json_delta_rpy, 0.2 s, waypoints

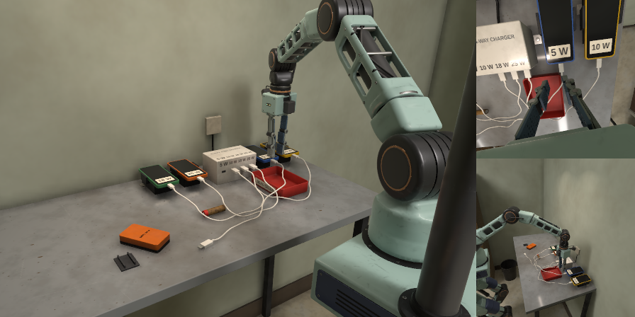R 599 -254 896, 1 0 -100, 5 -100 0, 32. Base. Camera -223 608 1316, 71 -61 -36, -64 -77 3

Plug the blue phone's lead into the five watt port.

{"arm": {"position": {"x": -20.9, "y": 40.9, "z": 8.0}, "rotation": {"roll": 0.0, "pitch": 0.0, "yaw": 10.0}}, "base": {"forward": 0.2, "left": 0.0, "turn_left": 0.0}}
